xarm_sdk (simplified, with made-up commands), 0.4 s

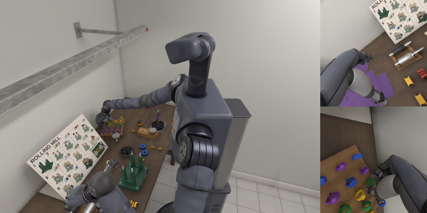R 618 -533 46, -12 -41 -91, 91 32 -26, 9, tips 15 30 125, 15 65 126, 6 44 74, -10 40 66, -22 39 60. L 455 239 289, 0 0 -100, -95 30 0, 96, tips 15 12 123, 21 -106 124, 4 -106 125, -13 -107 122, -28 -104 102. Base. Camera 190 622 981, -1 -84 -55, -100 0 1
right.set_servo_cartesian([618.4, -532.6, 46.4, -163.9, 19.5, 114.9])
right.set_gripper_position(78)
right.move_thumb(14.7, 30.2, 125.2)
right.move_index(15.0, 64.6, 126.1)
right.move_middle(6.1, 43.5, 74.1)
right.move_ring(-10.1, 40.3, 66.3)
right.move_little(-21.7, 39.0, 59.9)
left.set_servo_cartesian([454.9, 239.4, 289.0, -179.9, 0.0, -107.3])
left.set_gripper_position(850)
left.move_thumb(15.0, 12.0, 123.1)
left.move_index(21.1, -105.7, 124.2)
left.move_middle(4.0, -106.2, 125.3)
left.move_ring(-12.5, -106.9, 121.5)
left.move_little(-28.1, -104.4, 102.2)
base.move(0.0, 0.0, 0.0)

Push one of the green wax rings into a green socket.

right.set_servo_cartesian([618.5, -532.7, 50.2, -163.8, 19.5, 114.9])
right.set_gripper_position(0)
right.move_thumb(15.7, 37.5, 123.1)
right.move_index(16.1, 56.8, 124.0)
right.move_middle(6.1, 43.5, 71.1)
right.move_ring(-10.1, 40.3, 63.3)
right.move_little(-20.7, 39.0, 56.9)
base.move(-0.1, 0.0, 0.0)
